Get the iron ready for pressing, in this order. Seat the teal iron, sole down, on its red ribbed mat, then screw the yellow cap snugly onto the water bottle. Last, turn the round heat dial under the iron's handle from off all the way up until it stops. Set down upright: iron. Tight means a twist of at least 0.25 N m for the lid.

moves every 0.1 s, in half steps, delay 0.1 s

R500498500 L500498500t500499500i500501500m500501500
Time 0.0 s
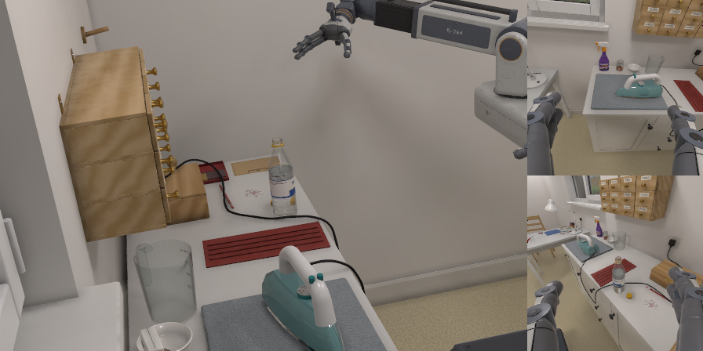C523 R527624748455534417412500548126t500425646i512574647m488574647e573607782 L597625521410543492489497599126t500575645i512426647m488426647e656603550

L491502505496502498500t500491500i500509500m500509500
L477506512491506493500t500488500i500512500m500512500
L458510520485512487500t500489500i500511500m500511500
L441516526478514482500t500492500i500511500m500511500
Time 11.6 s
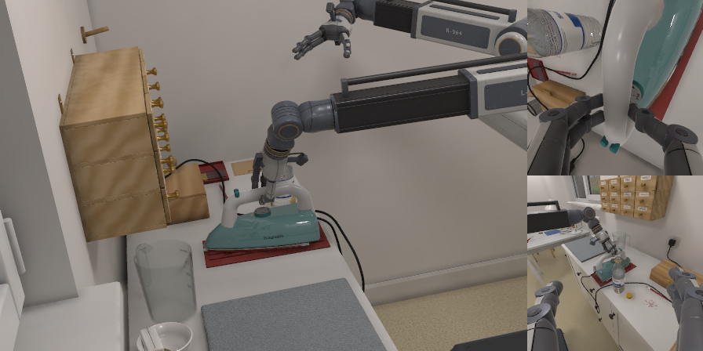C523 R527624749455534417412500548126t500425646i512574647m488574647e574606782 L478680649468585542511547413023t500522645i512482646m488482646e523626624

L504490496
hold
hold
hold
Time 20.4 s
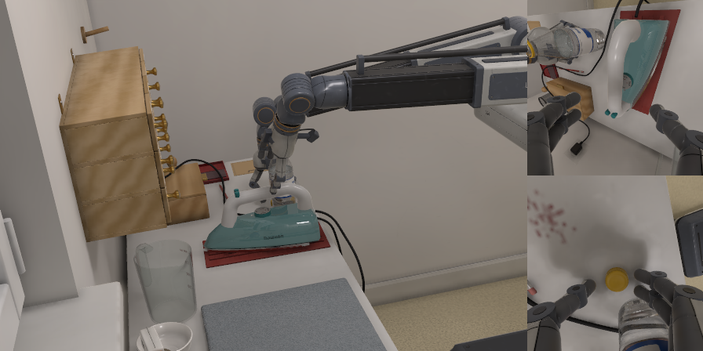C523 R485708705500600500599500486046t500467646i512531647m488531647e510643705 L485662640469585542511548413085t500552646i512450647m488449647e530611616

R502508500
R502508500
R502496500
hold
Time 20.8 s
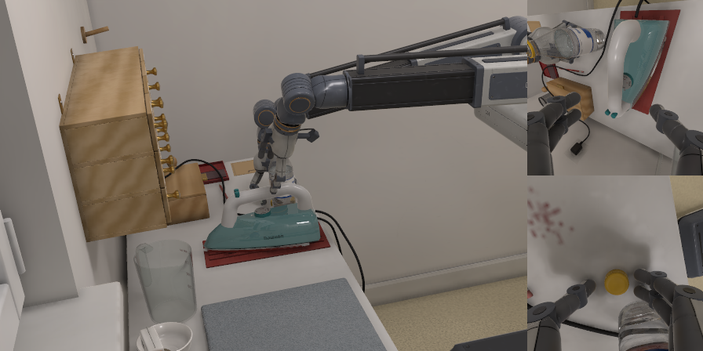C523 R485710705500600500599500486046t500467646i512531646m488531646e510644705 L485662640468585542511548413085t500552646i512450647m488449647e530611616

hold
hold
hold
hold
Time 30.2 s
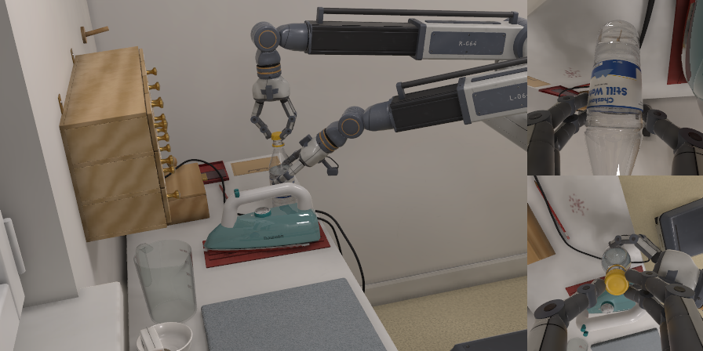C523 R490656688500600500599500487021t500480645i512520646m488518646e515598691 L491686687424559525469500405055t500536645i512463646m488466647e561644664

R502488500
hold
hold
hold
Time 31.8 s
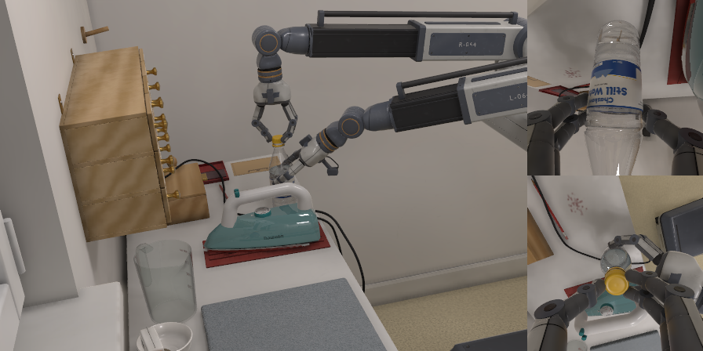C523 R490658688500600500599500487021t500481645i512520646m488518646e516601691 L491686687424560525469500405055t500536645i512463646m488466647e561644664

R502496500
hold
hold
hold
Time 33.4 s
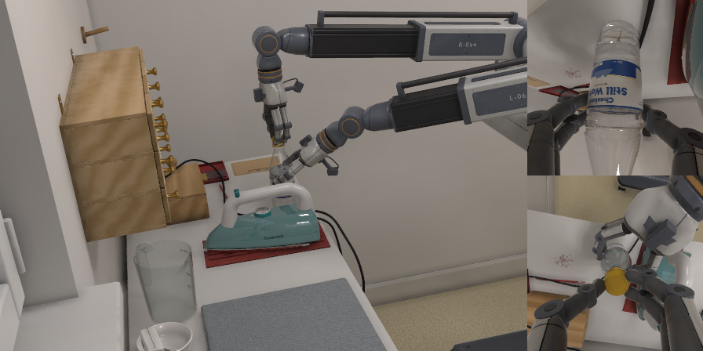C523 R491659688500600500529500404021t500481645i512520646m488518646e516601691 L491686687424559525468500405055t500536645i512463646m488466647e561644664

R504498500498604500500
R504498500498604500500
R504500500500604500500
R504500498500602500500
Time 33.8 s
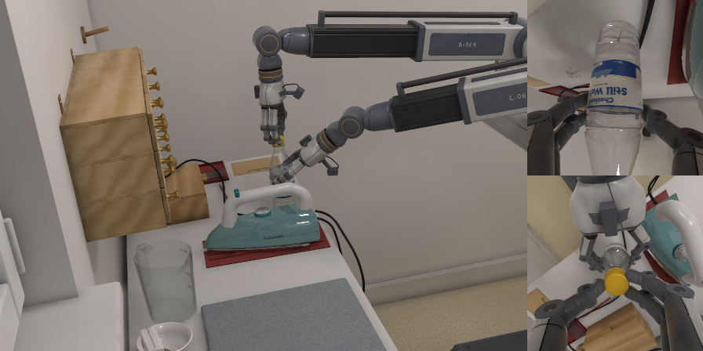C523 R491659689500600500453500412021t500481645i512520646m488518646e516601692 L491686687424559525468500405055t500536645i512463646m488466647e561644664

R504500498500602500500
R504500498498604500500
R504498498498604500500
R504500498500604500500
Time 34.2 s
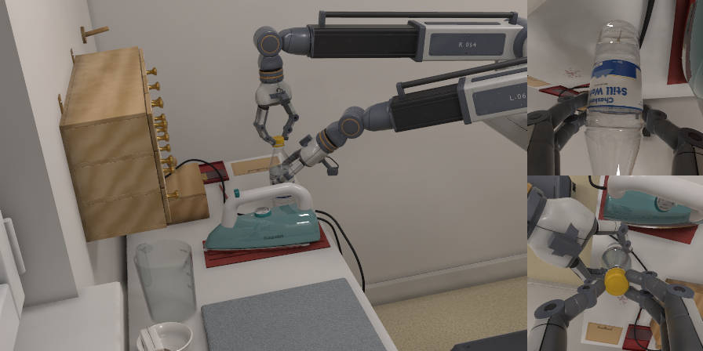C523 R491659688500600500404500471021t500481645i512520646m488518646e516601692 L491686687424559525468500405055t500536645i512463646m488466647e561644664

R504500498500604500500
R502500498498602500500
R502500498498602500500
R502500498500604500500
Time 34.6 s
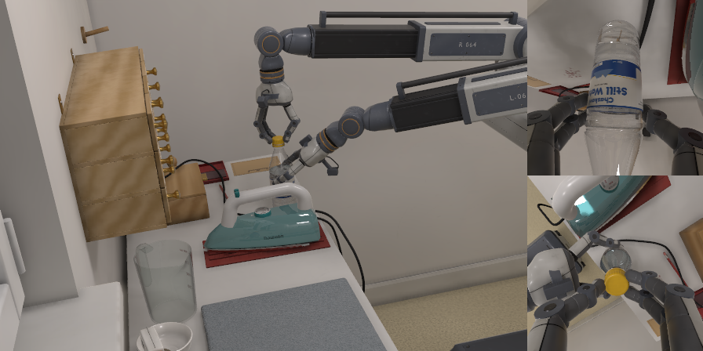C523 R492659688500600500411500546021t500481645i512520646m488518646e517601691 L491686687424559525468500405055t500536645i512463646m488466647e561644664

R502500496500604498500
R500500498500598500500
R500500498500578500500
R502500498500558500500
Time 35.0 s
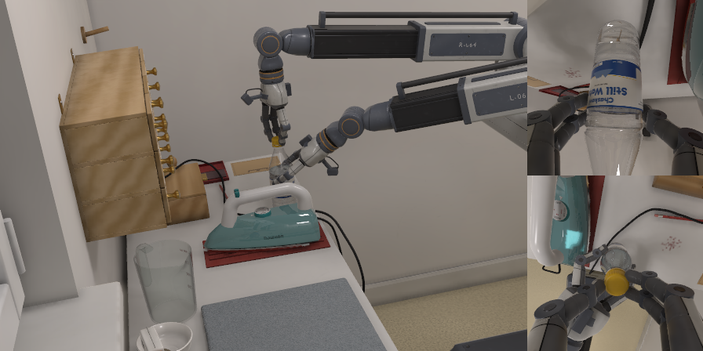C523 R491659688500600500468500595021t500481645i512520646m488518646e516601691 L491686687424559525468500405055t500536645i512463646m488466647e561644664

R502500498500548500500
R502500498500548500500
R502500500498548500500
R502500500498546500500
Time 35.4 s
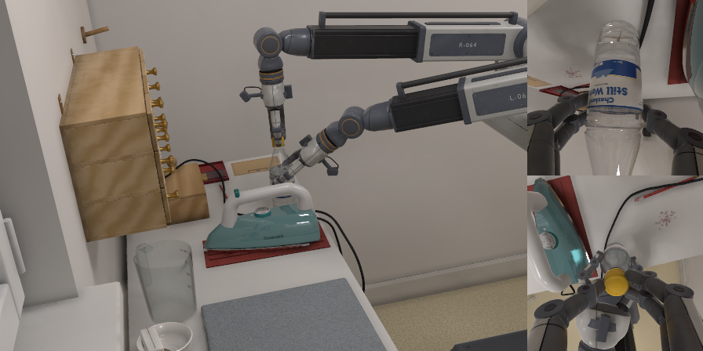C523 R491659688500600500508500600021t500481644i512519646m488518646e516602691 L491686687424560526468500405055t500536645i512463646m488466647e561644664

R500500500500534500500
R502496500500488500500i500478492 L502498500500500500500
hold
hold
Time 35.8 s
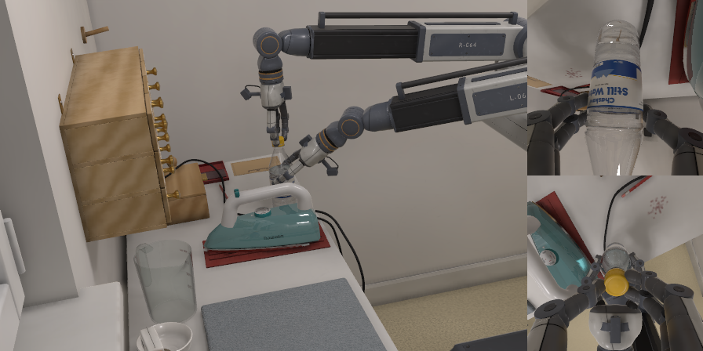C523 R491659688500600500522500597021t500481645i512519646m488518646e516601691 L491686688424560526467500406055t500536645i512463646m488466647e561644664

hold
hold
R502498498500514500500
R502498498500524500500
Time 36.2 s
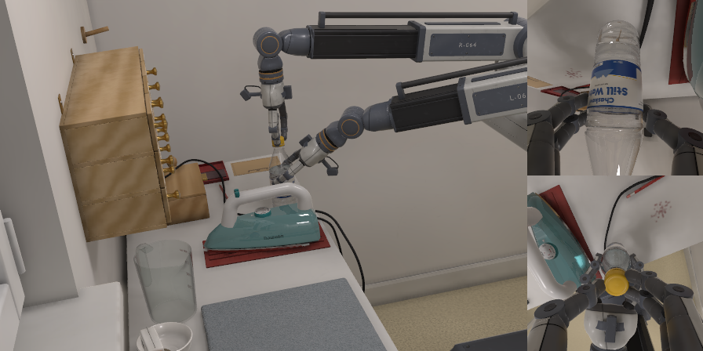C523 R491659688500600500519500598021t500481645i512520646m488518646e516601691 L491686688424560526467500406055t500536645i512463646m488466647e561644664

R502498500498518500500
hold
hold
hold
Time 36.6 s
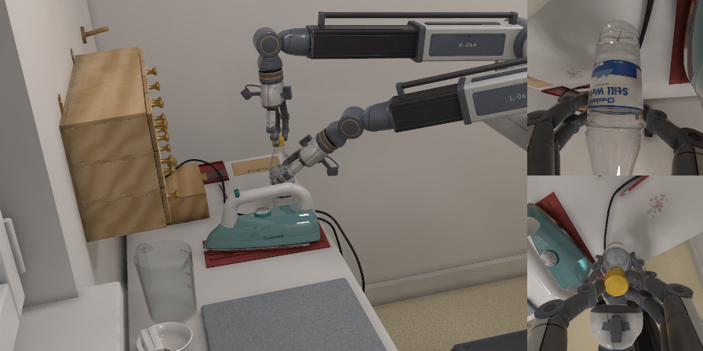C523 R491659688501600499529500596021t500481645i512519646m488518646e516602691 L491686688424560527467500406055t500536645i512463646m488466646e561644664

Lt500479495i500522496m500521496
Lt500490502i500508501m500508501
Lt500511506i500486505m500487504
Lt500529503i500468502m500467502
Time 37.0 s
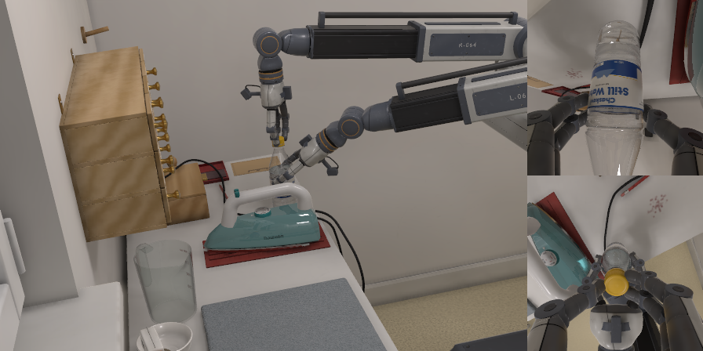C523 R491659688500600499529500596021t500481645i512519646m488518646e516602691 L491686688424560527467500406056t500538646i512463646m488466647e561644664

L500498498t500535498i500470499m500466499
R502496498500502502500 Lm500474496
Lt500512496i500489497
Lt500505498
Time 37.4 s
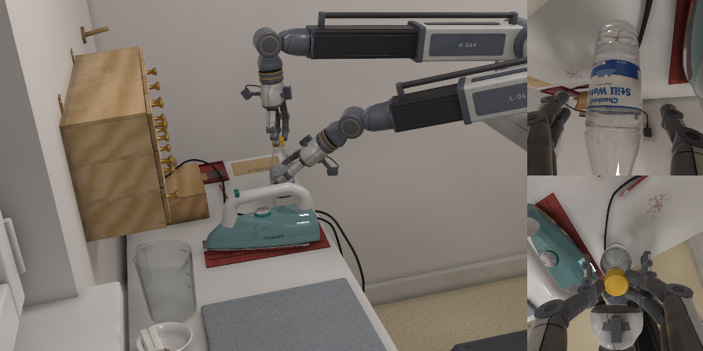C523 R491659688500600500530500595021t500480645i512519646m488518646e516602691 L491686687424560526467500405121t500570647i512433648m488432649e561644664

Lt500503499
R502496500500500500500t500514494i500488496m500489496 L510490497
Rt500501500i500499500m500499500 L525480492
Rt500499500i500501500m500501500 L544466486t500491500i500508500m500508500
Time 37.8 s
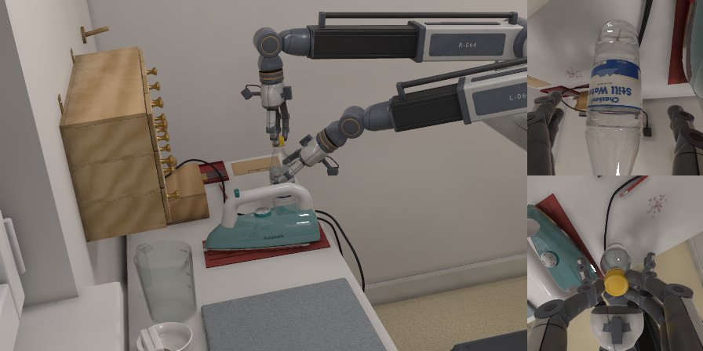C523 R491659688500600500530500595021t500480645i512519646m488518646e516601691 L492685687424560526468500405126t500576646i512427647m488427647e562643664

Rt500498500i500503500m500503500 L560454480t500487500i500512500m500511500
R504490498t500497500i500504500m500504500 L565444474504496498500i500511499m500510499
R504476498t500493500i500508500m500509500 L559438472511490495500t500492499i500510499m500510499
R504456502t500489500i500511500m500512500 L545442472521480488500t500493500i500511500m500510500
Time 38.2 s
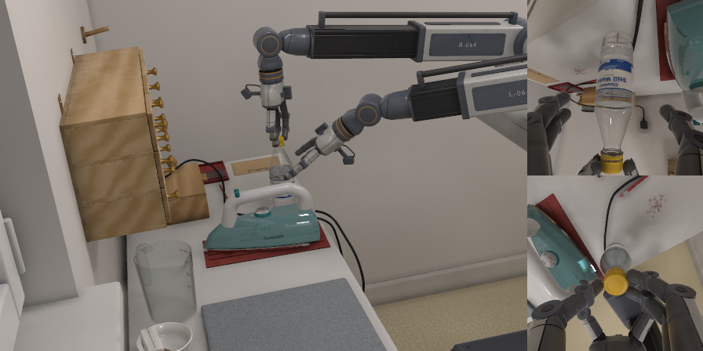C523 R491659688500600500530500595028t500477645i512523646m488521646e516601691 L503676683424560526469501405109t500564646i512438647m488437647e573636660

R503438508500500502500i500508500 L524454476532468481500t500494500i500512500m500512500
R506432523501500512500t500495500 L506464478539462476500t500494500i500512500m500512500
R514438544501500526500 L496466480541458476500t500493500i500512495m500511497
R518448560501500534500 L490468479540458478500t500492500i500512490m500512491
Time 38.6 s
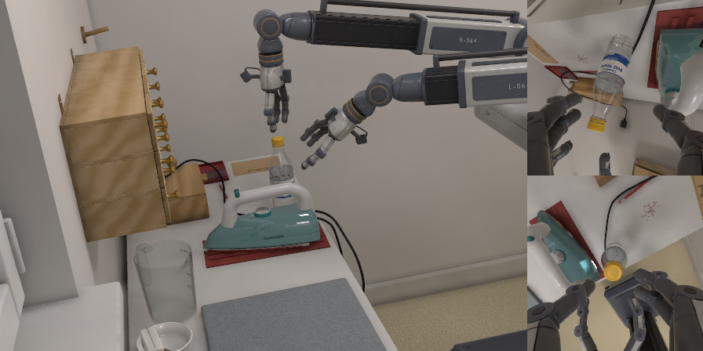C523 R492647690496600500530501595049t500466645i512532646m488532646e519591693 L509666677427564523491525404087t500556646i512452647m488451647e578626656

R521460572501500536500 L486470479538456478500t500492500i500513485m500513485
R519470576503500536500 L482472480538456478500t500491496i500506491m500510487
R519472572503500534500 L478474482538456480500t500491492i500503494m500503493
R518476562501500530500 L478476480538454480500t500491490i500502498m500502498
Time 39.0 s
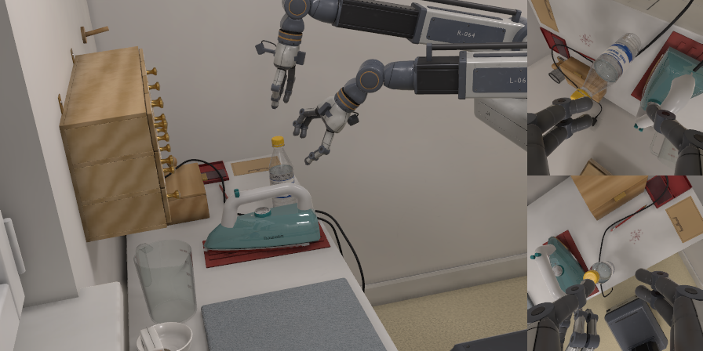C523 R495638705470595501529508595049t500466645i512533646m488533646e537587705 L506660673431570520528551419061t500546645i512468633m488468633e572618654

R515480550502500524500 L476476480536452479500t500489488i500499500m500499500
R509486533502500516500 L476478480536452479500t500490497i500503499m500504499
R505492515 L474478477536452481500t500502502i500501499m500501499
L474480477534452481500t500501499
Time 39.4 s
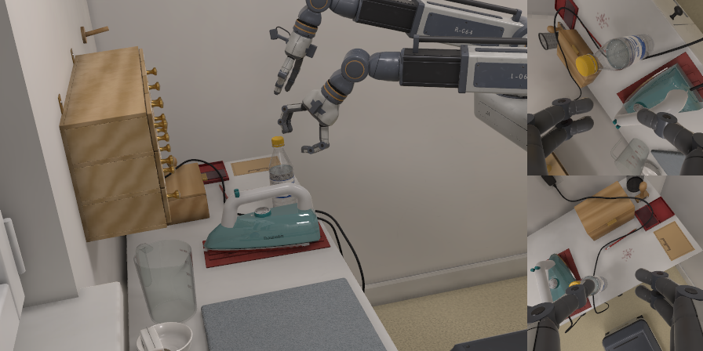C523 R497634716453588502527513596049t500466645i512533646m488533646e550588714 L500656668436575516561562451046t500532633i512469631m488469631e564612652

L474482477534450481500t500498497i500503499m500503499
L474484477532450483500t500489495i500508497m500508498
L474486477532450483500t500499497i500499500m500499500
L474488477532448483500m500496501
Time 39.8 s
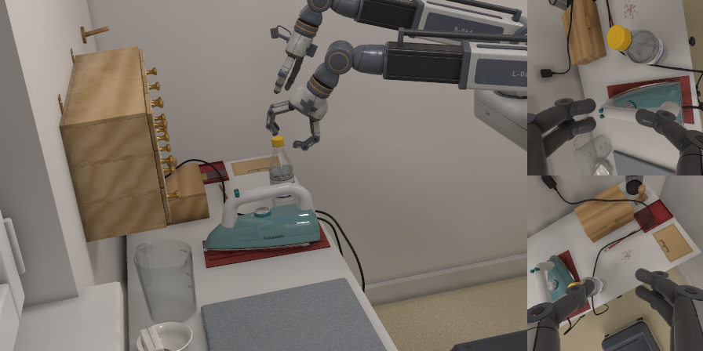C523 R497634716453588502527512596049t500466645i512533646m488533646e550588714 L494653663441580513580560494039t500530632i512473629m488473629e554606650

L472490475530446485500
L472492477530446485500m500498501
L472494477530448485500
L472498475528446485500
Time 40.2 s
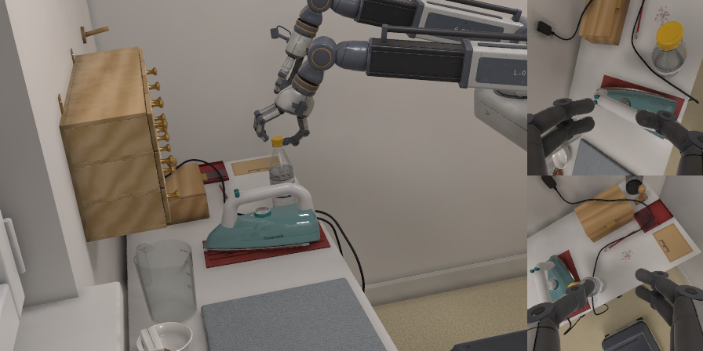C523 R497634716453588502527512596049t500466645i512533646m488533646e550588714 L488651658447584510580545540045t500532630i512470630m488470630e545603648

L472502475526446484500
R502498500 L474506477525446486500
L476512480525444486500
L482520482525444486500
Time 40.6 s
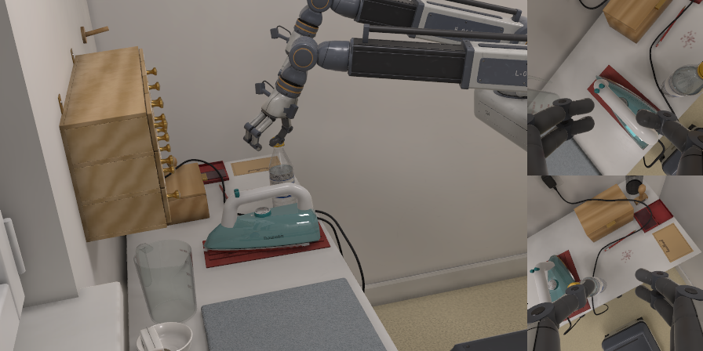C523 R497634716453588502527512596049t500466645i512533646m488533646e550588714 L482653653453588508560525576045t500532630i512470630m488470631e535601645

L487526487523444486500
L491528493521446488500
L496528498519450490500
L500526498515454489500
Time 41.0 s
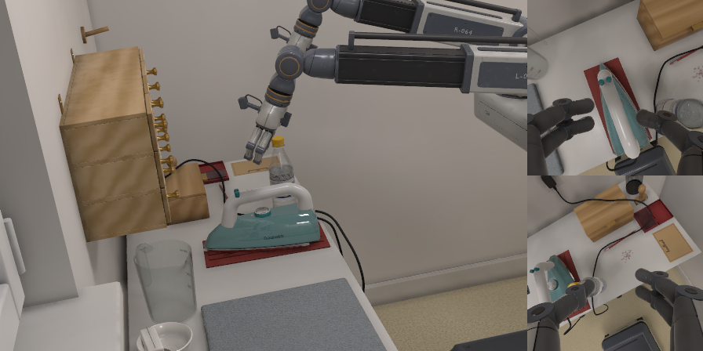C523 R497635716453588502527512596049t500466645i512533646m488533646e550588714 L478659650460591505524505597045t500532630i512470630m488470631e527605644

L502522500513460491500
L502524500511468495500
L502528500506480497500
L502530500504490498500
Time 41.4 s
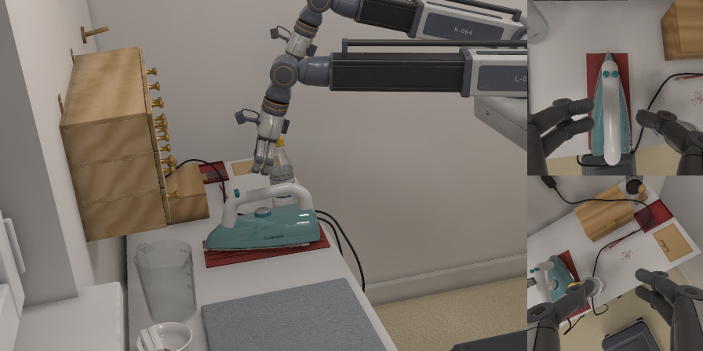C523 R497635716453588502527512596049t500466645i512533646m488533646e550588714 L478665650464593503493494600045t500532630i512470630m488470631e525609645

L502528500
L502520498
L502506500500500500500
L502498500
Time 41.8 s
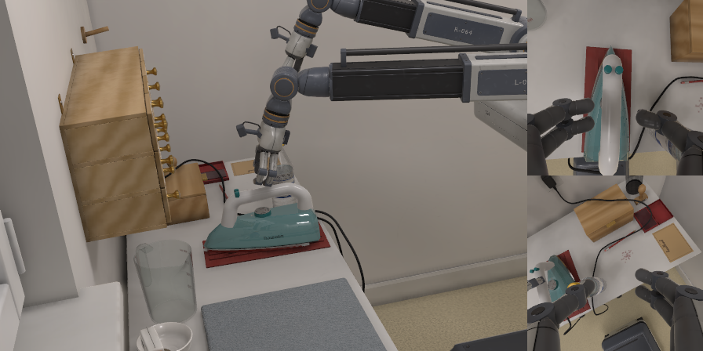C523 R497635716453588502527512596049t500466645i512533646m488533646e550588714 L478671650465594504489492599045t500532630i512470630m488470631e524614645

hold
hold
L500510500
L498526502
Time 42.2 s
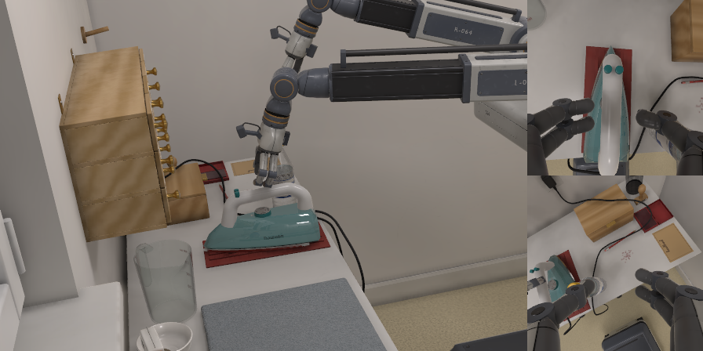C523 R497634716453588502527512596049t500466645i512533646m488533646e550588714 L478672650465594504489492599045t500532630i512470630m488470631e524614645

L500544502498498500500
L502554500498494500500
L502552498500480500500
L502546498500468500500
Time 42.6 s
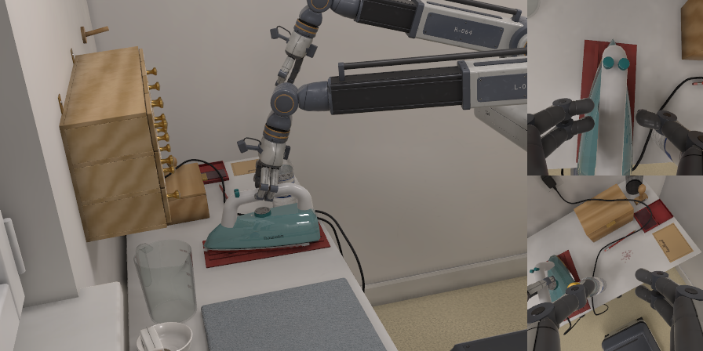C523 R497635716453588502527512596049t500466645i512533646m488533646e550588714 L477682650465594501485493599045t500532630i512470630m488470631e523622646

L500534502500460500500
L502526502500456500500
L502516500500456500500
L502508500500462500500
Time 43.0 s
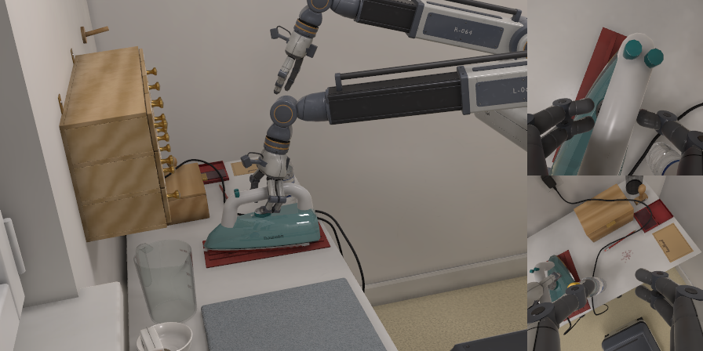C523 R497635716453588502527512596049t500466645i512533646m488533646e550588714 L477690650466594491456492589045t500532630i512470630m488470631e522630651

L502502500500478502500
hold
L502496500500498500500
L502496500
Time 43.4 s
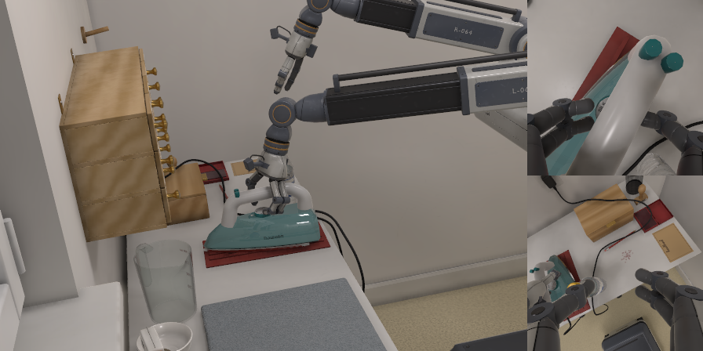C523 R497635716453588502527512596049t500466645i512533646m488533646e550588714 L477691650467594486443492582045t500532630i512470630m488470631e522631654

hold
hold
L502502500500502500500
L502506500
L504506498
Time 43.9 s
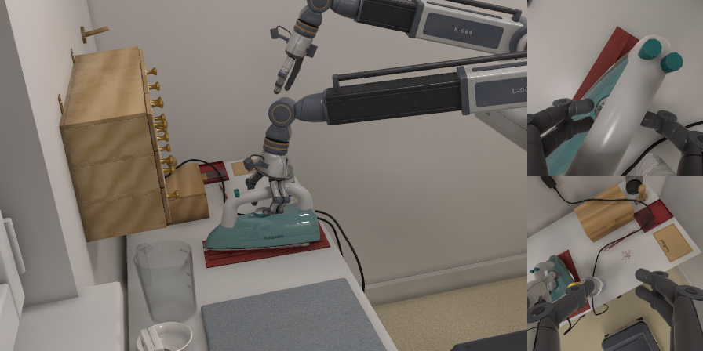C523 R497634716453588502527512596049t500466645i512533646m488533646e550588714 L477691650468594487444492582045t500532630i512470630m488470631e521631654

L502496500
hold
hold
hold
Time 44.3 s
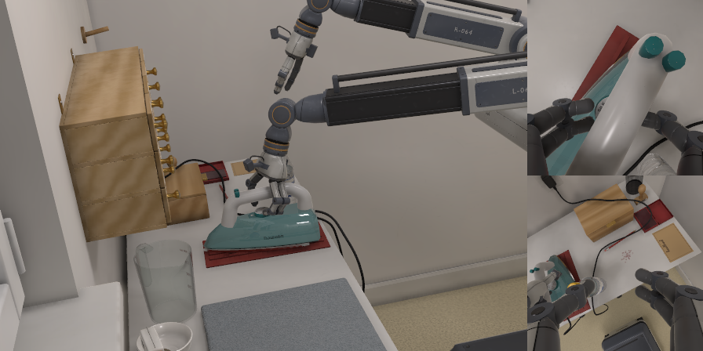C523 R497635716453588502527512596049t500466645i512533646m488533646e550588714 L477692650468594487444492582045t500532630i512470630m488470630e521632654

hold
Lm500499500
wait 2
L502496498t500493500i500505500m500505500
hold
Lm500505500
Li500505500m500505500
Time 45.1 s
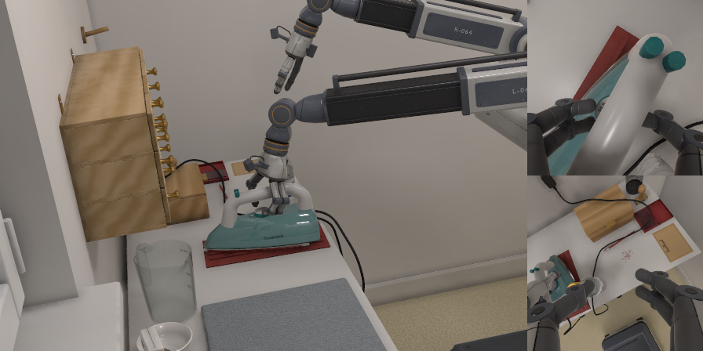C523 R497635716453588502527512596049t500466645i512533646m488533646e550588714 L477692650468594487444492582037t500527630i512473630m488473630e521632654

Lt500498500m500499500
Li500505501m500499500
Lt500497500i500504501
Lt500497500i500505500
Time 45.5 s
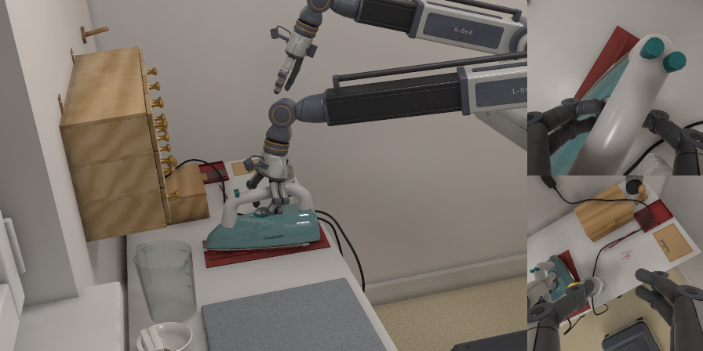C523 R497634716453588502527512596049t500466645i512533646m488533646e550588714 L477692650468594487444492582031t500524630i512478630m488473631e521632653

Lt500497500i500505500
Lt500497500i500505500
Li500505500
Lt500497500i500505500
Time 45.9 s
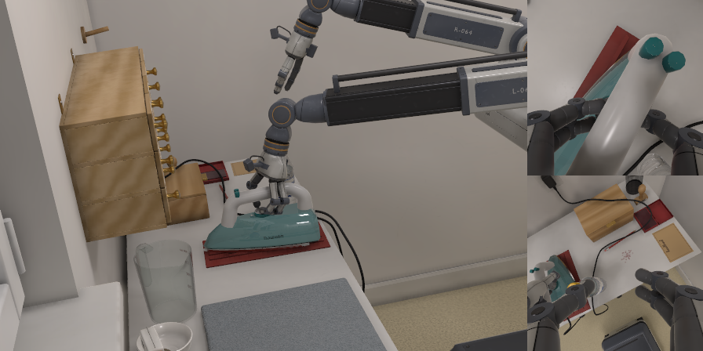C523 R497635716453588502527512596049t500466645i512533646m488533646e550588714 L477692650468594487444492582025t500521630i512483631m488473631e521632654

Li500505500
Lt500497500i500505500
Lt500497500i500505500
Lt500497500i500505500
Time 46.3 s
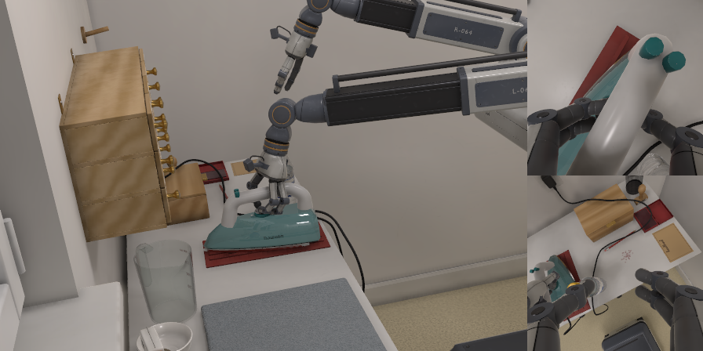C523 R497635716453588502527512596049t500466645i512533646m488533646e550588714 L477692650468594487444492582020t500518630i512489631m488473631e521632654

Lt500497500i500505500
Lt500497500
Lt500497500
Lt500497500
